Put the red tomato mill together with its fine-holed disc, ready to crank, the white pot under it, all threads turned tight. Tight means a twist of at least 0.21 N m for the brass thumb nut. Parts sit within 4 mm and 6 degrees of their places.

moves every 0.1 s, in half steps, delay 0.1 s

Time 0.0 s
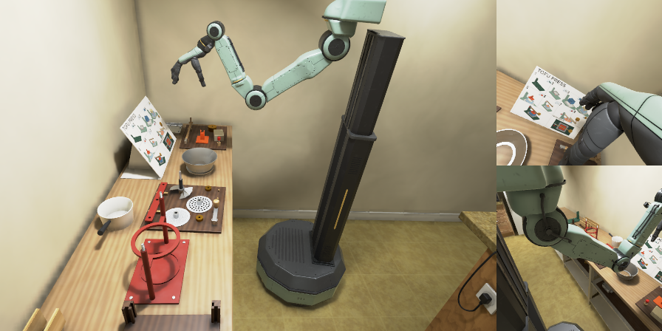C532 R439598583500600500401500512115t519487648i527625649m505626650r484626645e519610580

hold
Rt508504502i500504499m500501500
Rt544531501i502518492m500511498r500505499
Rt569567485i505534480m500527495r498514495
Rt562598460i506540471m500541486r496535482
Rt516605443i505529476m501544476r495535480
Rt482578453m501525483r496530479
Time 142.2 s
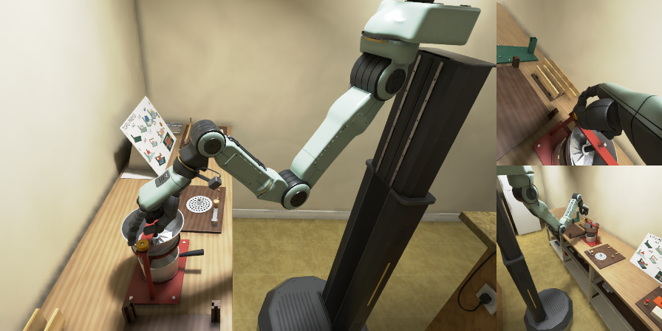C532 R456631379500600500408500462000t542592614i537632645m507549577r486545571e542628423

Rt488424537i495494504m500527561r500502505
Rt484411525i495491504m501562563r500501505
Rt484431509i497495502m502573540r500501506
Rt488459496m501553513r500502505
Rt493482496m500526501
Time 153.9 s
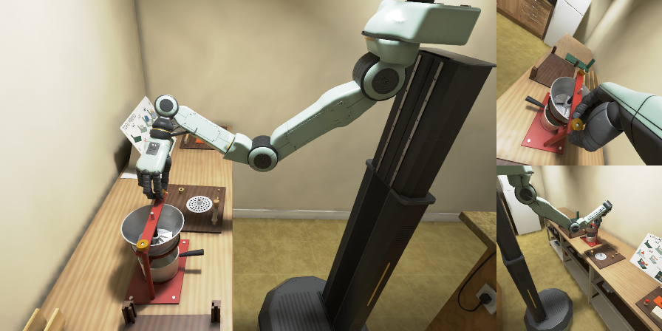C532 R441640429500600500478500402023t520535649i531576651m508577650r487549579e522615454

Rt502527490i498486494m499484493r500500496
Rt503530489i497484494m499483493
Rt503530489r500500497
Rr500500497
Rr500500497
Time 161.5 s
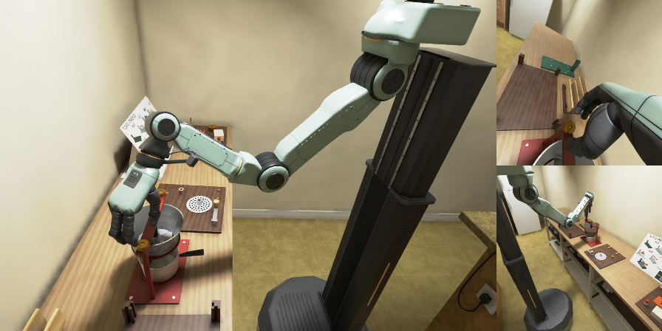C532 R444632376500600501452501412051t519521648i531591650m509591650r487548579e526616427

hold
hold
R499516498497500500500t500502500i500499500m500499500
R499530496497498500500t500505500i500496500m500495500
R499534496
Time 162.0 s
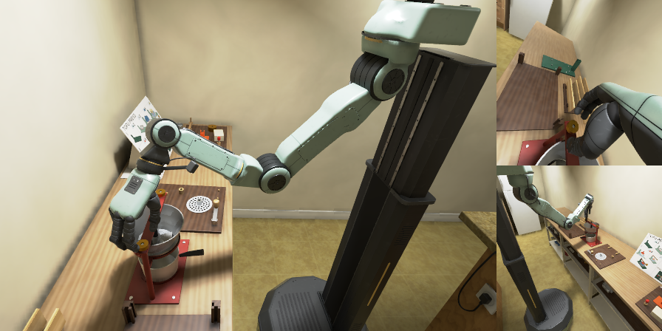C532 R444637376500600500452500412048t519523648i531590650m509590650r487548579e527618428

R499526496498498501500t500504500i500496500m500495500
R500514497t500503500i500496500m500495500
Rt500503500i500496500m500495500
Rt500503500i500496500m500495500
Rt500503500i500496500m500495500
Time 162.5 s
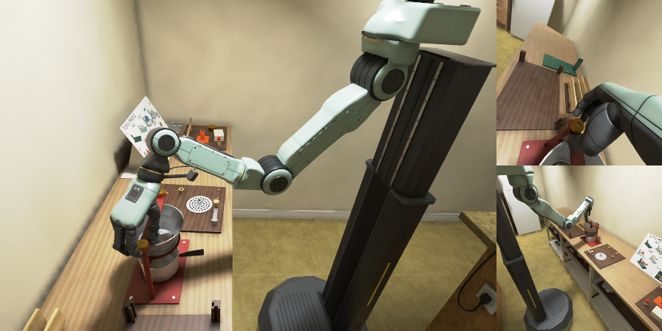C532 R444640375500600499453499412035t519528648i531583650m509582650r487548579e528619428

Rt500503500i500496500m500495500
Rt500503500i500496500m500495500
Rt500503500i500496500m500495500
Rt500503500i500496500m500501500
Rt500504500i500496500
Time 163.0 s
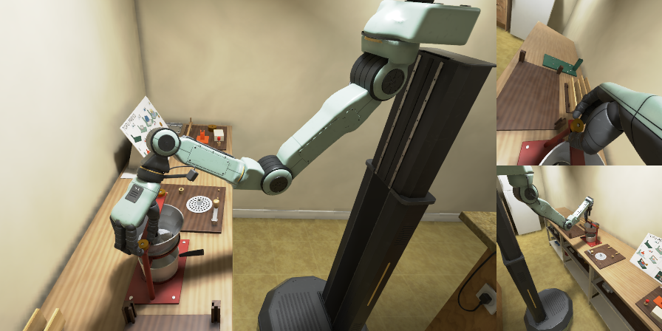C532 R444640375500600499453499412026t520532648i531577650m509577650r487548579e528619428

Rt500504500i500496500
Rt500504500i499501500
Rt500504499i499497499m499497499
Rt501515496i498491497m499491497r500501497
Rt503526491i498485495m499486494r500500496
Rt503526491i498485495
R498500501t502520494i498488497m500490497r500500497
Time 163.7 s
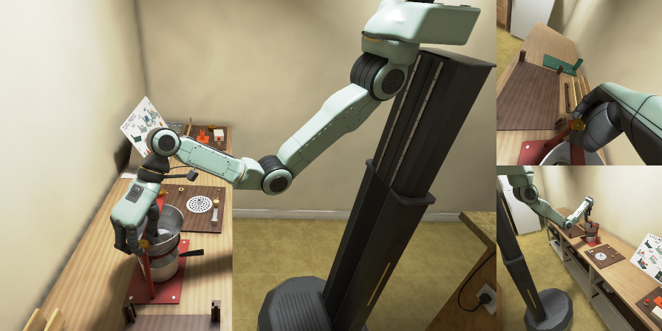C532 R444640375500600499453499412020t520537648i531575649m508576649r487549576e528619428

R498500501500502500500m500491497r500500497
R498500501500512500500r500500497
R500500500500524500500t501523493i498487496m499489496r500501497
R498500501500530500500t502526491i498486495m499488495r500501497
R498500501500530500500t504529489i498485495m499486494r500501497
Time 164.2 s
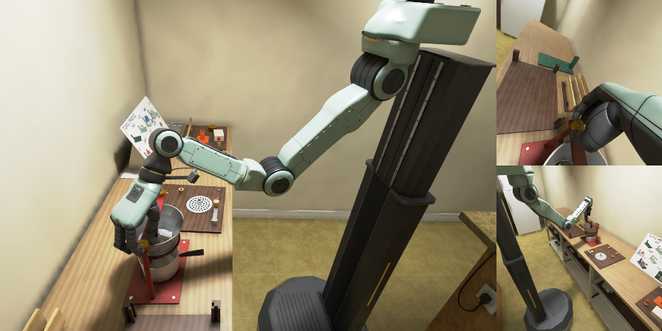C532 R444640375500600499442499418020t518537648i531574650m508577650r487549572e531621427

R497500503500530500500i498486495r500501497
R497500503501528502500
R497500503501518502500t508528490m499485494r500501498
hold
hold
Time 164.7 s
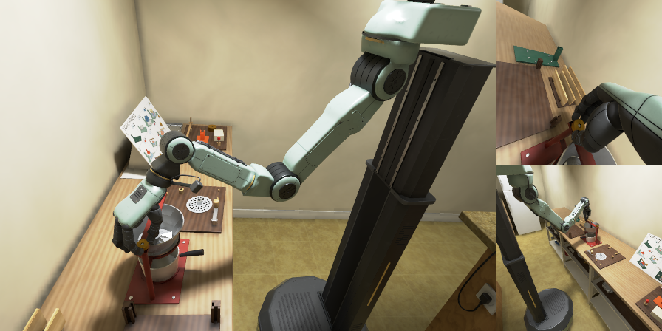C532 R444640374500600499426499432018t515537648i531572649m508578650r487551568e534623426

R495498504t507522493i498492497m499488495r500501500
R495498504502502499500t502508498i499497499m500496498r500501500
Rt499500500i500501500m500501500r500500501
Rt500499500r500499500
Ri500501500
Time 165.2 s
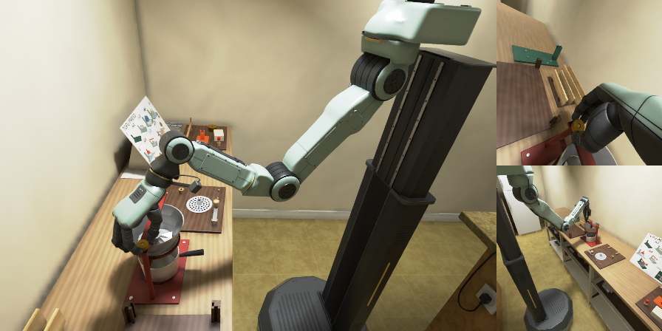C532 R444640374500600500426500433022t515535648i531574649m508579650r487551568e534623426

R498496504t500500499m500501500
R498478504t500498500i500502500m500503500
R502458509t501493500i499508500m500507500r500499504
R513446531498506501500t503490501i500513500m500509500r500499506
R527448558498514501500t503488501i499514500m500510500r500499506
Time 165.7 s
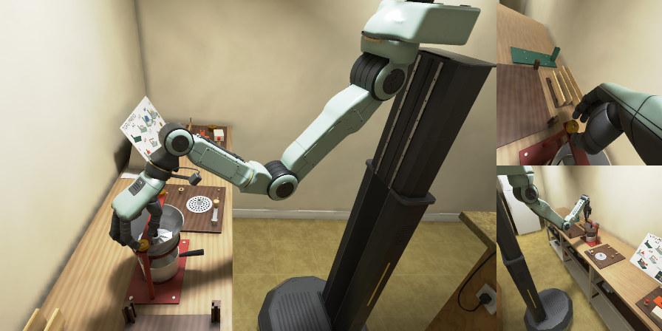C532 R445633378499600499424499435035t516529648i531582650m508586650r487549571e533622426

R536462576500518500500t503492500i500509500r500499507
R541482585502520499500m500502500r500499506
R541506588502520499500
R539524589500520497500
R538532588500520497500r500500501
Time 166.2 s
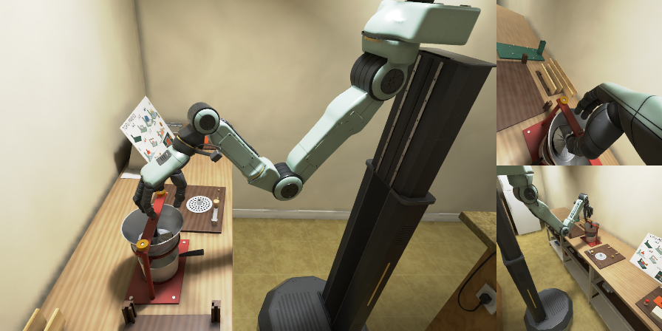C532 R455629401499600499413498450050t519522648i531591650m508591650r487548579e542631436

R540534586502520499500
R540538586502518499500
R538542585502518499500
R537546583502520499500
R536550582502520499500
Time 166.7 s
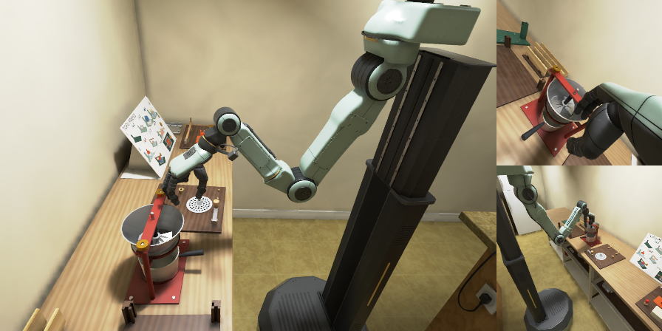C532 R466640425498600499406498467050t519521648i531591650m508591650r487548579e558640446

R535554577502520499500
R532558574502520499500
R531562573503520497500
R530564571503520497500
R530566568502520499500
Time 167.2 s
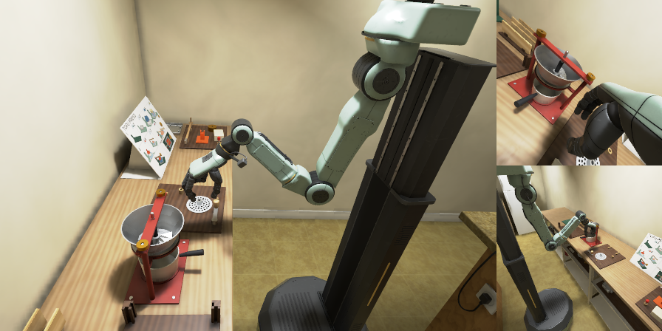C532 R475656446500600500401500486050t519521648i531591650m508591650r487548579e577645450

R529566567502518499500
R527566561502518499500
R521562550502516499500
R513552531502510499500
R506540513
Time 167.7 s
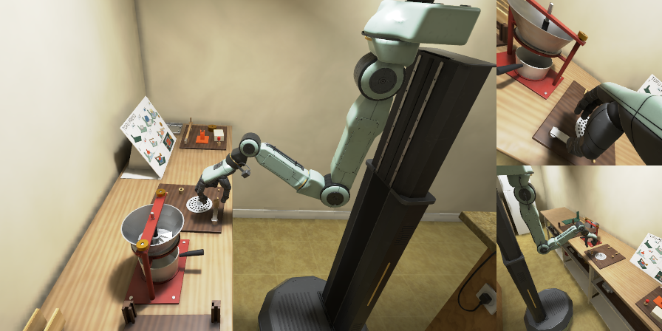C532 R481673461501600500400501501050t519521648i531591650m508591650r487548579e590647450

R503522503
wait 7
R500500500
hold
hold
R502518499498498501500t500503500i500497500m500496500
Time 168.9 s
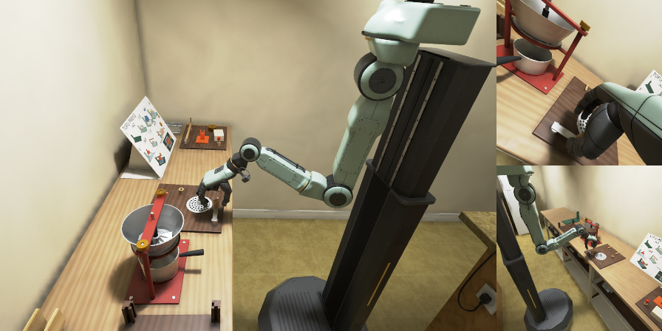C532 R481676461501600500400501501050t519521648i531591650m508591650r487548579e591647450

R503536497t500504500i500496500m500495500
R505548496i500496500m500495500
R503550497501498502500t500504500i500496500m500495500
R502542499i500496500m500495500
R500530500t500503500i500496500m500495500
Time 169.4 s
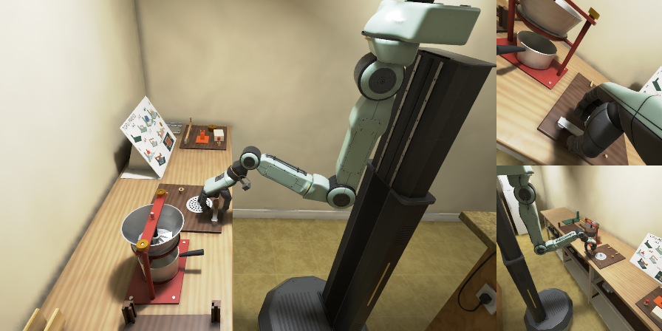C532 R482687461500600500400500499040t519526648i531586650m508584650r487548579e595647449

R500518500t500503500i500496500m500495500
Rt500503500i500496500m500495500
Rt500503500i500496500m500495500
Rt500503500i500496500m500495500
Rt500503500i500496500m500495500
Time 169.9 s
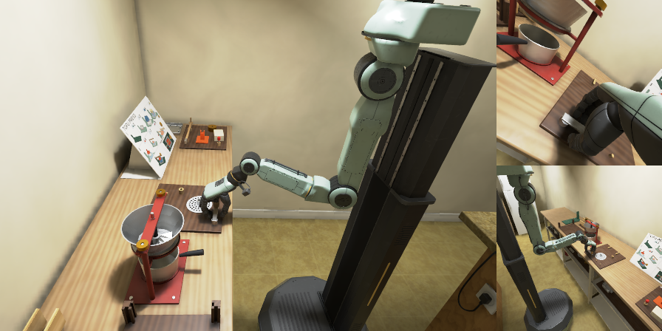C532 R482690461500600500400500499029t520530648i531580650m508576650r487548579e595647449

Rt500504500i500496500m500495500
Rt500504500i500496500m500495500
Rt500504500i500496500m500494499
Rt500504500i500496500m500494499
Rt500504500i500495500m500498500
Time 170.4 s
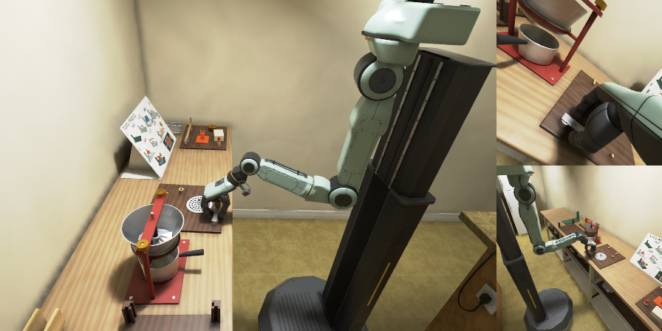C532 R482690461500600500400500499018t520535648i531574650m508569650r487548579e595647449

Rt500499500i500495500m500501500
Rt500501500i499500500m500499500
Rt501512497i499496498m499493497r500500499
Rt502525492i498490496m499488495r500500496
Rt503533488i498486494m499485492
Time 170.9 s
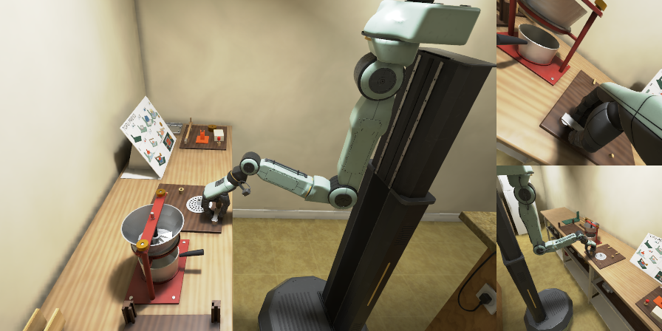C532 R482690461500600500400500499014t520536649i531571650m508567650r487548579e595647449

R500496500r500500496
R500476500i497486495m498484492r500500497
R499454498r500500497
R492440491r500501497
R486432480r500501497
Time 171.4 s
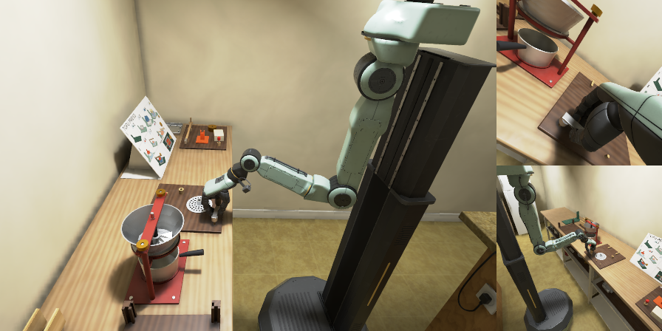C532 R482684460500600500400500499012t520538648i530571650m507567650r487548573e593647449

R474424465498498501500
R464420452i499485494r500501497
R460418445501498502500
R459418443501496502500
R459416443t502530489i497486495r500501498
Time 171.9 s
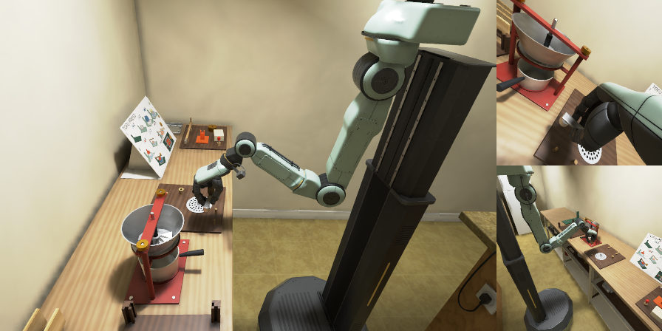C532 R473662448498600501400498498012t520538648i531570649m506567650r487550569e578645449

R460416445498498501500
R457418445500498503500
R455422441500496503500
R452428438
R448434434500498500500
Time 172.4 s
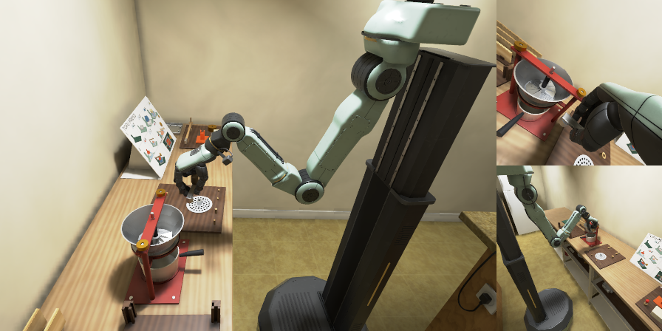C532 R461639432496600501400496495012t520538648i530570650m506567650r487551567e555639444

R444440432500496500500
R443448430500496500500
R442468429
R444494432500498500500
R463518455
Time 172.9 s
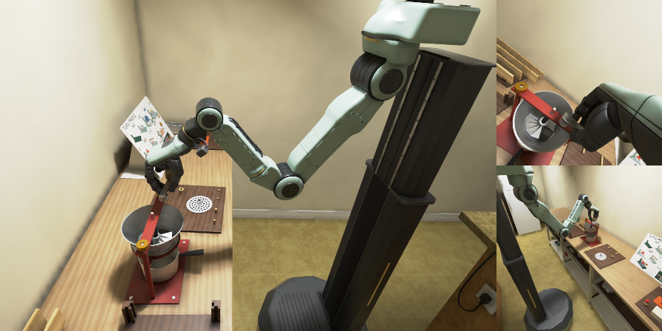C532 R445627413497600501400497493012t520538648i530570650m506567650r487551567e537627434

R484528480t501530488r500501500
R496522495
hold
hold
hold
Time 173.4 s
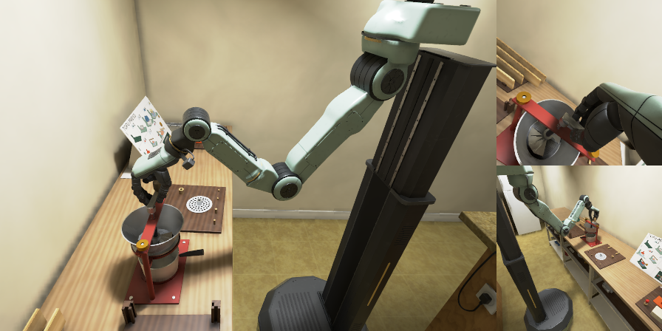C532 R442631408497600501400497492012t519538648i530570650m506568650r487552567e538628433

hold
hold
hold
hold
hold
R499502498503488500500
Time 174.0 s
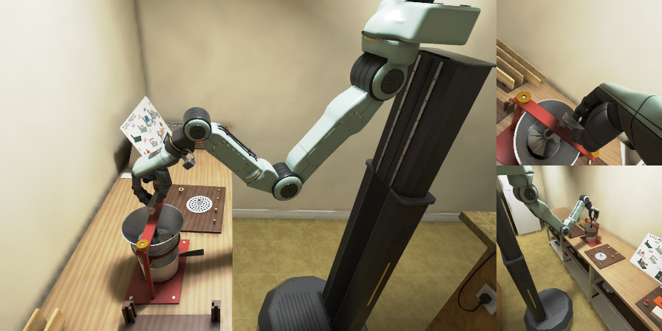C532 R442631408497600501400497492012t519538648i530570650m506568650r487552567e538628433

R497506497503478500500
R499512498
R500516500500496500500
R500510500
hold
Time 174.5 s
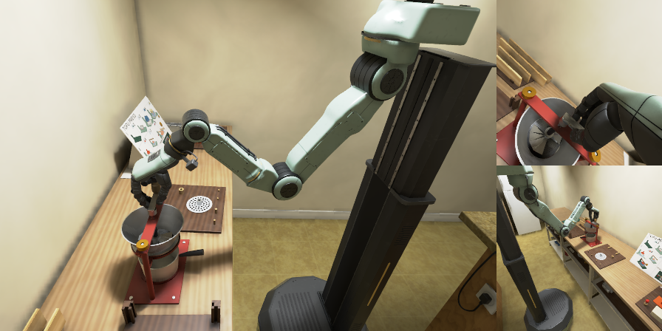C532 R441634408497600502402497482012t519538648i530570650m506568650r487552567e539629434

hold
hold
R500500500
Rt501529489
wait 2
R502512499500504500500
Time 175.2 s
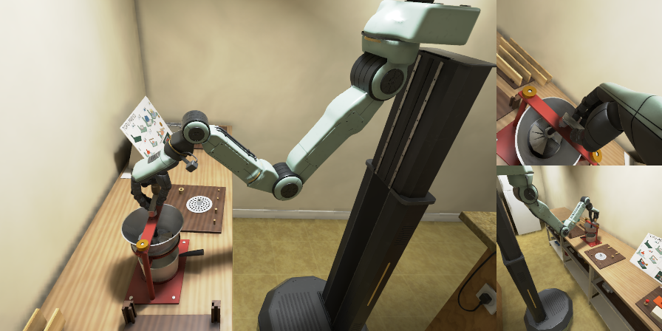C532 R441634408497600502402497482012t518538648i530570650m506568650r487552567e539629434

R503520500500508500500
R503514500
R500504500
hold
hold
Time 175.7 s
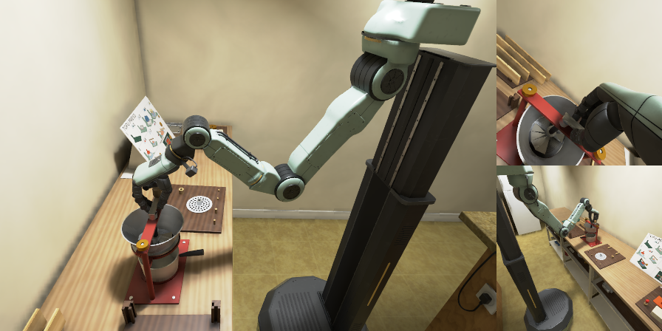C532 R441637408497600502401497486012t518538648i530570650m506568650r487552567e541630434

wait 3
Rt501515496i499493498m500491496
R500498500t499500500i500499500m500499500
Rt500499500i500501500m500501500
hold
Rt500500499i500501499m500501499
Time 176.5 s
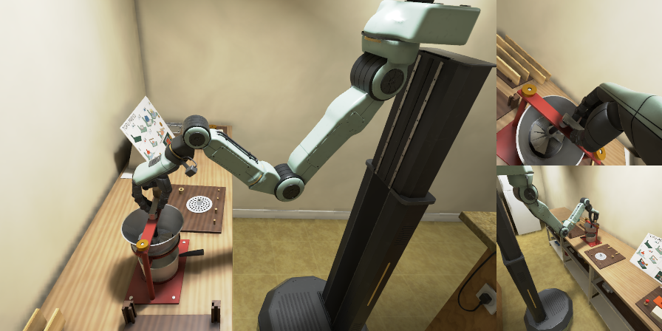C532 R441637408497600502401497486016t518535649i530571650m506569651r487552567e541630434

Ri500501500
Rt500496500i500505500m500505500r500500501
R500496500t501492500i500509500m500513499r500498505
R500480500t501490500i500512500m501516499r500499506
R500460500t501490500i501512500m501514499r500499506
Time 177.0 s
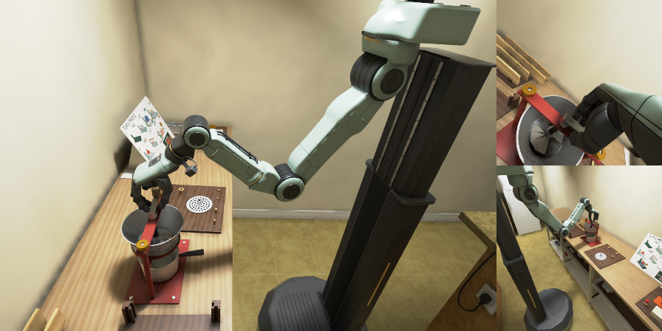C532 R441636408497600502401497486029t518530648i530578650m506578650r487551570e540629434

R500436500t501490500i501512500m501511500r500499506
R500418500t501490500i500511500m501510500r500499505
R500414500i500508500r500498505
R500422500
R500442500t500499500
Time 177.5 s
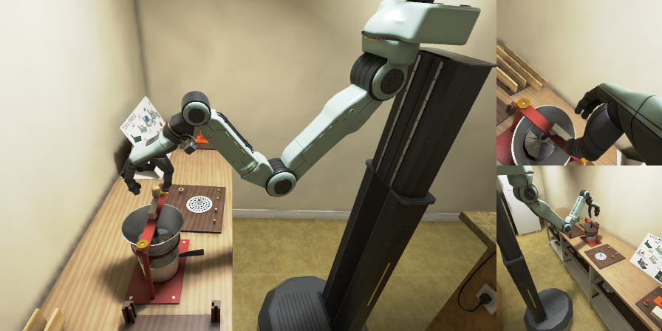C532 R441617408496600502401497486059t520516648i531594650m508595649r487549579e529621431

R500464500
R500484500
R500496500
hold
hold
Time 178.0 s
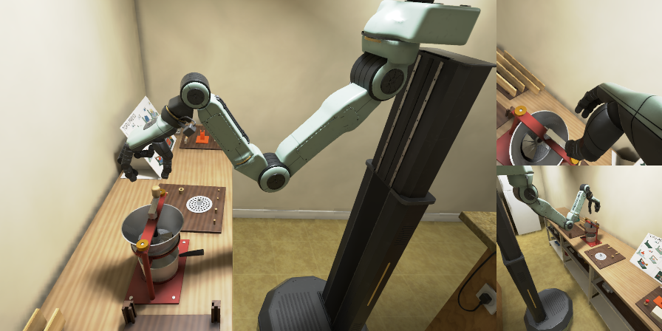C532 R441610408497600502401497486060t520516648i531595650m508595649r487548580e527618430

hold
hold
hold
hold
hold
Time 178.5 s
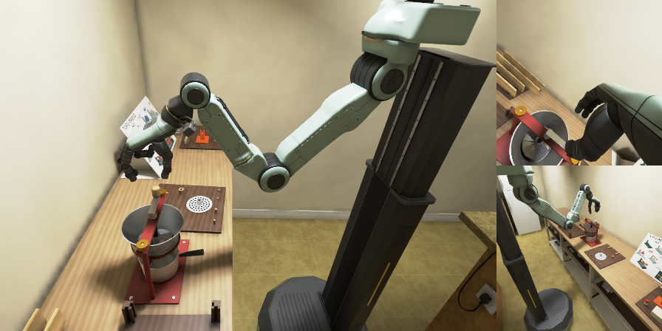C532 R441610408497600502401497486060t520516648i531595650m508595649r487548580e527618430

hold
hold
hold
hold
hold
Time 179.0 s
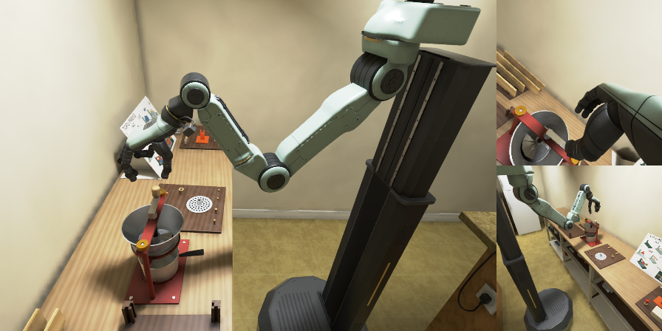C532 R441610408497600502401497486060t520516648i531595650m508595649r487548580e527618430

done
